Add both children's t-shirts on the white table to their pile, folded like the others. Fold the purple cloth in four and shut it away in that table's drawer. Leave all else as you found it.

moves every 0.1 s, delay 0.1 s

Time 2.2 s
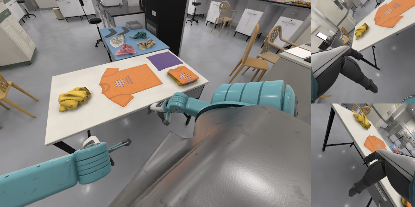C549 R501637345500600500423500563096t515488623i521606624m504606625e587587302 L447616289500600500578500437096t515512623i521394624m504394625e405553236 E449550

hold
B502498498
B508493494
B515487488
B523480482
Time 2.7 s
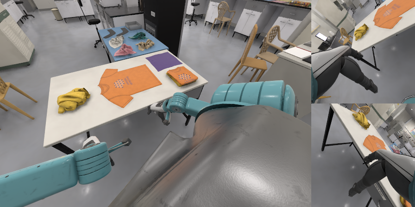C549 R501637345500600500423500563096t515488623i521606624m504606625e587587303 L447616290500600500578500437096t515512623i521394624m504394625e405553235 E449550

B529474476
B535469472
B540464468
B544460464
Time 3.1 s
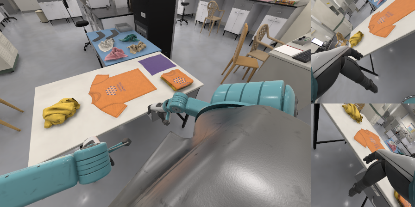C549 R501637345500600500423500563096t515488623i521606624m504606625e587587301 L447616289500600500578500437096t515512623i521394624m504394625e406553232 E449550

B547457461
B549455460
B549454459
B548455459
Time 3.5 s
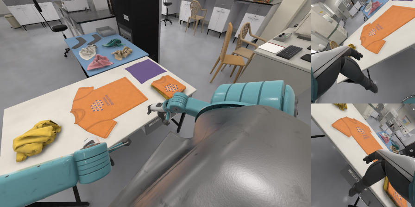C549 R501637345500600500423500563096t515488623i521606624m504606625e587587302 L447616289500600500578500437096t515512623i521394624m504394625e405553236 E449550

B547456461
B545459463
B542462466
B537467470
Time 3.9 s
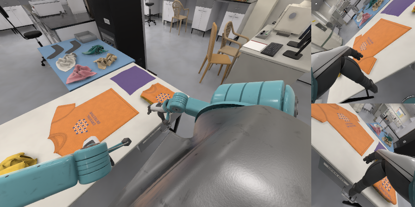C549 R501637345500600500422500563096t515488623i521606624m504606625e587587300 L447616289500600500578500437096t515512623i521394624m504394625e406553231 E449550

B531472474
B525478479
B519484485
B511490491
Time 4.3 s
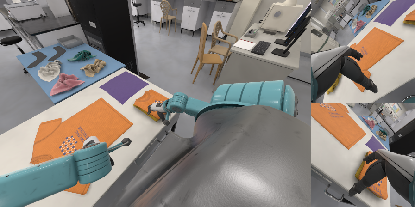C549 R501637345500600500422500563096t515488623i521606624m504606625e587587301 L447616289500600500578500437096t515512623i521394624m504394625e405553233 E449550

hold
hold
hold
hold
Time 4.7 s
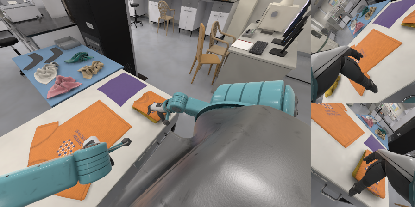C549 R501637345500600500422500563096t515488623i521606624m504606625e587587303 L447616289500600500578500437096t515512623i521394624m504394625e405553236 E449550

hold
hold
hold
E503500
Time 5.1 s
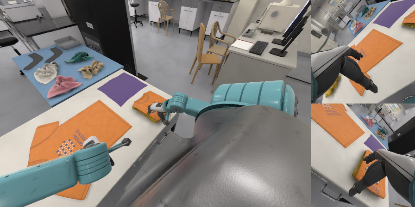C549 R501637345500600500423500563096t515488623i521606624m504606625e587587302 L447616289500600500578500437096t515512623i521394624m504394625e405553236 E449550

E520501
E549502
E583504
E612505
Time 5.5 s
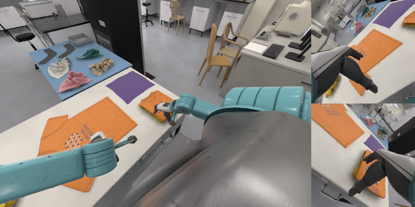C549 R514637344500600500431500572096t515488623i521606624m504606625e595587291 L454616295500600500569500428096t515512623i521394624m504394625e406553247 E456550

E628506
E629506
E613505
E584504
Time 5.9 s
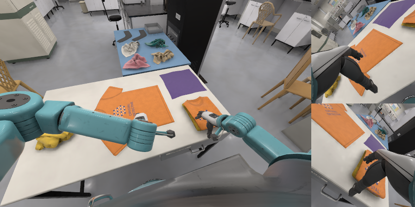C551 R569636321500600500477500597096t515488623i521606624m504606625e611586235 L492615310500600500523500403096t515512623i521394624m504394625e426552293 E487551

E549502
hold
hold
hold
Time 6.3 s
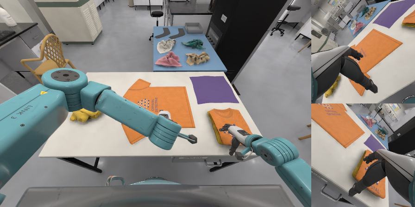C551 R587636304500600500500500600096t515488623i521606624m504606625e609586210 L509615310500600500501500400096t515512623i521394624m504394625e441552308 E500552

hold
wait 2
R495500506t500504501i500497501m500496500 L492500505t500497501i500503501m500504500
R489500512t500509501i500491501m500491500 L484501511t500491501i500509501m500509500
R483500520t500511501i500489501m500488500 L474503518t500488501i500511501m500512500
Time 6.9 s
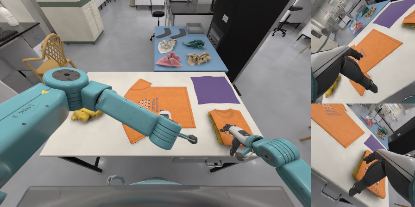C551 R586636304500600500500500600096t515489623i521605624m504606625e608587211 L508615311500600500500500400096t515512623i521395624m504394625e440552308 E500552

R479500525t500513500i500488500m500488500 L467505523t500488500i500512500m500512500
R477500528t500508500m500493500 L463507526t500489500i500510500m500511500e460493496
R477500528t500509501i500495501 L463510526t500491501i500506501m500504500e462491495
R479500528t500503500i500499500m500498500 L464512525t500497500i500501500m500501500
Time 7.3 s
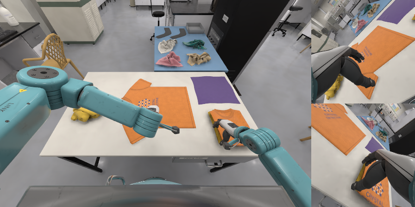C551 R578636314500600500500500600073t515503624i521591625m504592625e604594221 L496617320500600500500500400073t515497624i521410625m504409625e426550308 E500552

R480501528t500504500i500498500 L465513525t500495500i500502500m500501500
R480501529t501516499i500490500m500495500 L466514525t500484499i500509500m500506500
R481500529t500500499i500500499m500498500 L465516524t500501500i500501500m500503500
R483500528t500503500i500498500m500497500 L466517524m500501500e476499489
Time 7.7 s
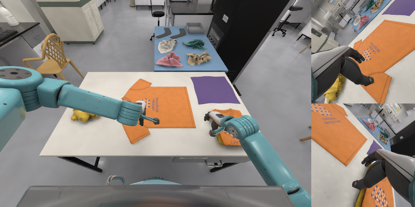C551 R569637326500600500500500600063t515510625i521587626m504589625e597600235 L481622330500600500500500400060t515489625i521414626m504412625e412549304 E500552

R484501528500499500500t499492500i500503500m500499500 L467518524e480499490
R485502528 L468519525e483502491
R486503529i500501500 L468521524500499500500e486505491
R488506529 L469523524e489506492
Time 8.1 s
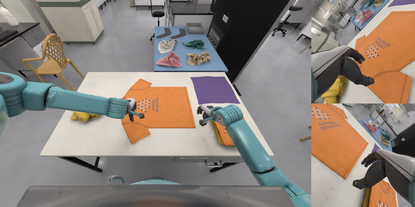C551 R562637338500600499499501600063t515509624i521587626m504587625e590602248 L467630340500600500500500400064t515493625i521413626m504413625e403549300 E500552

R489510528 L471524523e493507494
R490518526 L473528522e497511495
R492523525 L475529520e500513496
R494521520 L480525515e502512498
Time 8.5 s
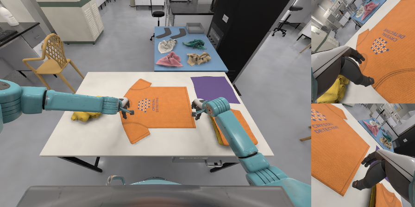C551 R558642349500600499499501600065t515507624i521587626m504587625e584602258 L455640350500600500501500400065t515493625i521413626m504413625e400552297 E500552

R496516514 L486518511e503509499
R498508507 L494509506
L498503502
hold
